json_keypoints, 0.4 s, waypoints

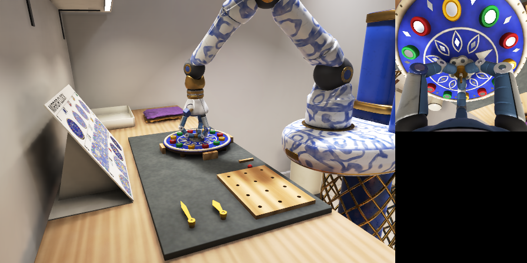R 452 -216 871, 1 0 -100, 38 -93 1, 20, tips 0 -18 132, 16 7 132, -15 10 132. Base. Camera 741 656 1176, -30 -91 -29, -94 33 -4
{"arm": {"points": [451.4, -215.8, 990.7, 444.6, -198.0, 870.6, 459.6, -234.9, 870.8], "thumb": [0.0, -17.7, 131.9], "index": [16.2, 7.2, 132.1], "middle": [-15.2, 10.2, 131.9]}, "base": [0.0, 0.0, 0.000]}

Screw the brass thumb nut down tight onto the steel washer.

{"arm": {"points": [450.7, -215.2, 991.1, 454.8, -203.9, 871.1, 448.3, -227.9, 871.2], "thumb": [0.0, -9.1, 126.1], "index": [2.6, 3.4, 123.0], "middle": [-4.5, -0.4, 123.1]}, "base": [-0.1, -0.2, 0.000]}
